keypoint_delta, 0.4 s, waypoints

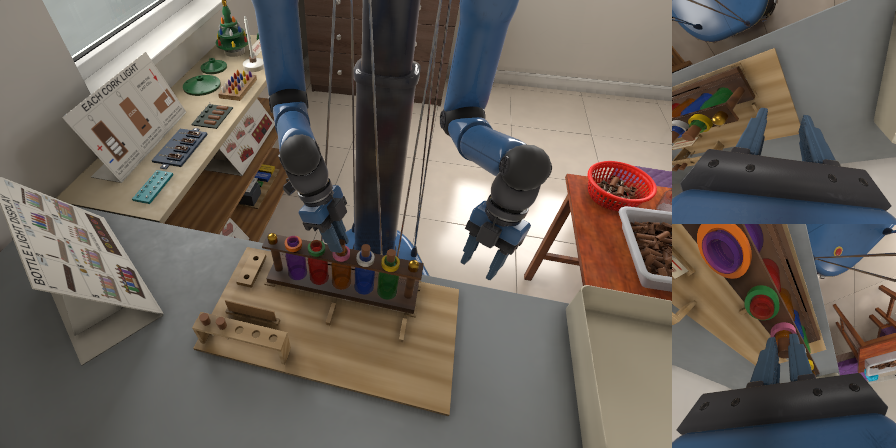R -13 679 566, 30 94 -17, 50 0 87, 18. L 269 657 486, -14 98 -15, 72 0 -69, 46. Base. Camera 855, -2 74 67, 100 3 0

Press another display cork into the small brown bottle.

R500500500493500486508500512 L500500500 B500500500
